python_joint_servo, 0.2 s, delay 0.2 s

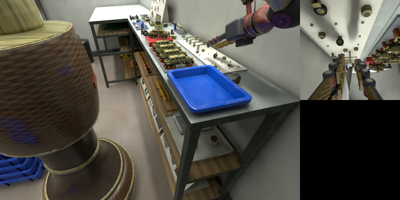R joints 18 43 46 49 56 77 41, 686 29 853, 0 85 -52, -100 0 1, 21. Torso joints 223. Base. Camera 303 -500 1052, 16 77 -62, 97 -23 -4
arm.servo_j([0.308, 0.742, 0.807, 0.859, 0.982, 1.352, 0.717])
arm.gripper.move(0.021)
torso.move(0.223)
base.move(0.000, 0.000, 0.000)

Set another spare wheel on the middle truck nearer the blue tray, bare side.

arm.servo_j([0.317, 0.821, 0.763, 0.796, 0.975, 1.363, 0.736])
